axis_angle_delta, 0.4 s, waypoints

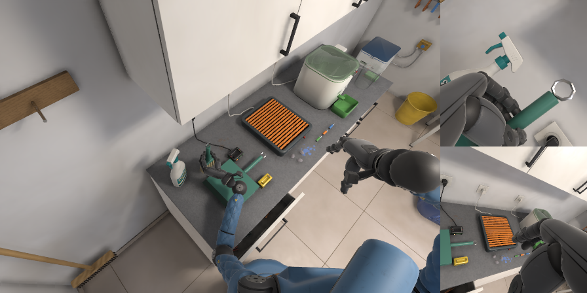R 362 57 860, 0 0 -100, 100 0 0, 96, tips 17 -13 122, 29 106 123, 6 107 125, -18 107 121. L 633 430 428, 95 30 11, 30 -95 -6, 15, tips 17 -30 123, 25 -61 125, 6 -61 124, -14 -60 121. Camera 74 376 1405, 53 0 -85, 3 -100 3

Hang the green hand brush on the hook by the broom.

right position: 0.0 0.0 0.0; rotation: 0.58 -0.81 -0.07 0.1
left position: -3.8 -1.9 6.5; rotation: 0.42 -0.21 -0.88 13.7; gripper: 0.0; thumb: 0.3 -3.2 -1.3; index: -0.1 1.8 -0.7; middle: 0.0 0.9 -0.4; ring: 0.0 0.5 -0.2
